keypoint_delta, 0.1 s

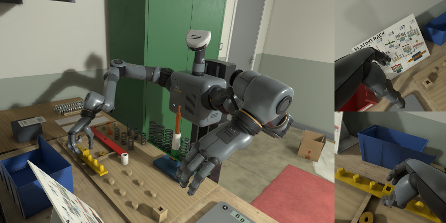R -325 521 809, 28 91 -29, -72 0 -69, 40, tips 17 18 123, 26 75 125, 6 75 125, -13 40 67. L 99 313 425, -16 97 20, 80 0 60, 96, tips 17 13 122, 29 -106 123, 6 -107 125, -18 -107 121. Camera 1486, 2 38 93, 100 -6 0

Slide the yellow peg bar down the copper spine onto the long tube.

R500512499495500493507500505t500504500i500495500m500495500r500500500 L500500500
